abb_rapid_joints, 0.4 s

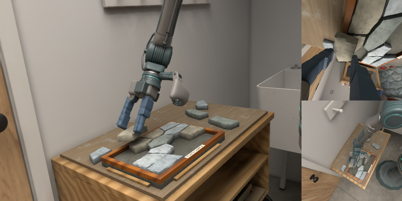R joints -14 60 98 -108 -40 37, 550 287 97, -6 61 -79, -100 -6 3, 50. Torso joints 377. Base. Camera 2 836 397, 63 -72 -27, -77 -64 -9
MoveAbsJ [-14.1,60.5,98.1,-108.0,-39.8,36.5], vmax, fine, tool0;
g_MoveTo 49.6;
Set_torso [377.2];
Set_base [0.0,0.0,0.0];

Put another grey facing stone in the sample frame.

MoveAbsJ [-14.4,56.0,121.9,-76.4,-37.9,6.4], vmax, fine, tool0;
g_MoveTo 41.5;
Set_base [0.0,0.1,0.0];
